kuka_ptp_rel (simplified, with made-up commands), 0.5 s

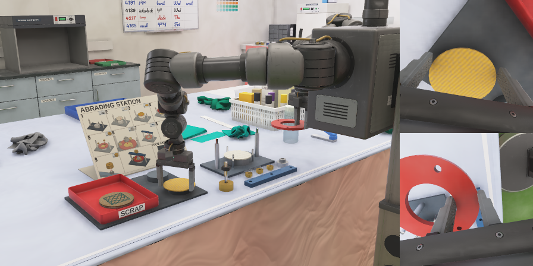R joints 103 32 -112 130 -71 -1 99, 407 -212 173, 0 0 -100, -100 6 0, 35. L joints 89 37 -122 90 -58 -1 79, 532 325 40, 0 0 -100, 90 44 0, 104. Torso joints 785. Base. Camera -500 1137 596, 72 -64 -28, -67 -74 -2

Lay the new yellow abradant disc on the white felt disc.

R: PTP_REL {A1 -0.67, A2 0.00, A3 -0.29, A4 -0.30, A5 0.19, A6 -0.74, A7 -0.35}
R: GRIP(23.0)
L: PTP_REL {A1 6.67, A2 0.26, A3 1.63, A4 5.37, A5 -5.42, A6 2.87, A7 4.40}
L: GRIP(92.0)
SET_torso({t1 4.9})
